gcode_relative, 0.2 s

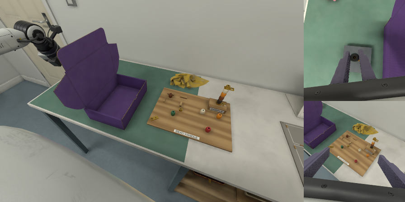R 397 -168 428, 57 52 -63, 61 -78 -9, 128. L 473 641 172, 42 15 -89, 33 -94 0, 22. Base. Head 27 47. Camera 141 36 555, 61 31 -73, 45 -89 0

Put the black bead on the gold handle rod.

T2 G91 G1 X-0.1 Y0.1 Z-11.2 A0.0 B0.0 C0.0 S0.0
